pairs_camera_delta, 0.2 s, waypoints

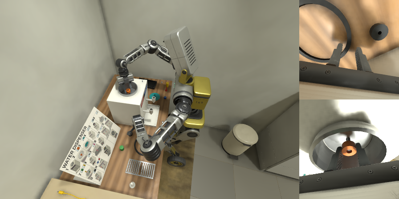R -161 -69 1082, 13 83 54, 92 -31 24, 33. L -79 269 1116, 1 65 76, -56 -63 54, 33. Base. Camera 1066, -1 -65 -76

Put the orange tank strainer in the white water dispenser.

R: position x=+0 y=+3 z=+4 grip=-10
